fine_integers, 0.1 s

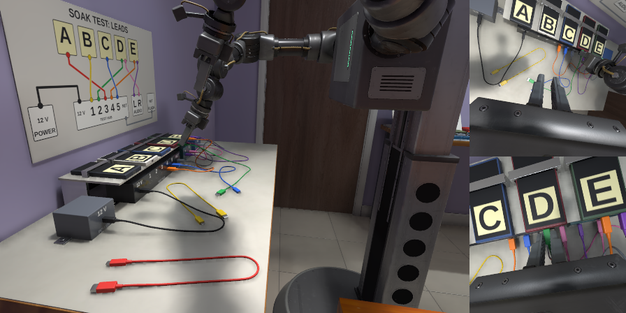R 643 -14 98, 49 -1 -87, -1 -100 0, 11. L 501 235 304, 39 -28 -87, 0 -95 31, 14. Base. Camera 314 873 321, 15 -95 -29, -99 -16 2
64284,-1382,9807,30371,-136,7910,1113,50140,23542,30427,27749,852,5710,1382,0,0,0

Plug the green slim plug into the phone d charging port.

64374,-1445,9789,30329,-128,8137,2613,50148,23539,30423,27749,854,5707,1382,0,0,0
